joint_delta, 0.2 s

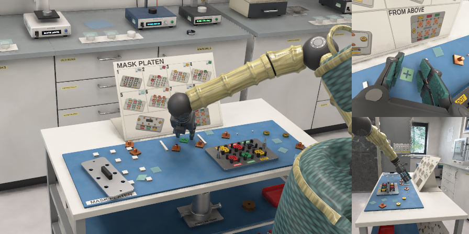R joints 115 15 55 95 -104 -79 -59, 859 -46 47, 48 -42 -77, -66 -75 -1, 39. Torso joints 572. Camera -551 823 963, 77 -45 -46, -48 -88 6

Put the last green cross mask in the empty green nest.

R493501502499494499502499
